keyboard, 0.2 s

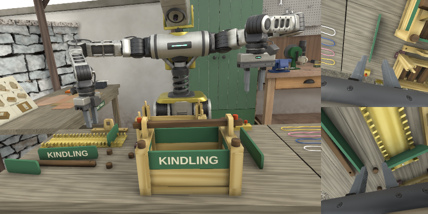R -308 302 809, 0 100 1, 34 -1 94, 33. L 321 175 723, 0 100 0, -100 0 7, 35. Base. Camera 433, -2 30 95, 100 7 0

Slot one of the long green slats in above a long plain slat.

R> a42 f4 s28 q8
